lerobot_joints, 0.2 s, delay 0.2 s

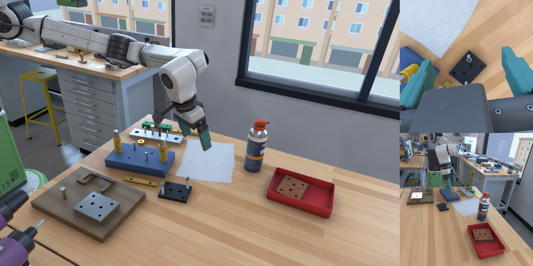R joints -25 75 69 55 -49 -94 -83, 1001 9 196, 19 23 -96, 86 -51 5, 94. Torso joints 594. Base. Camera 1281 -687 667, -31 80 -51, 92 38 4
{"j1.pos": -25.4, "j2.pos": 75.0, "j3.pos": 68.5, "j4.pos": 55.1, "j5.pos": -48.8, "j6.pos": -93.6, "j7.pos": -83.2, "grip.pos": 100, "t1.pos": 594.0, "forward.pos": 0.0, "left.pos": 0.0, "turn_left.pos": 0.0}

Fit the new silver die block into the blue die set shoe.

{"j1.pos": -28.3, "j2.pos": 68.8, "j3.pos": 72.1, "j4.pos": 73.2, "j5.pos": -54.5, "j6.pos": -95.5, "j7.pos": -75.0, "grip.pos": 100, "t1.pos": 593.0, "forward.pos": 0.0, "left.pos": 0.0, "turn_left.pos": 0.0}
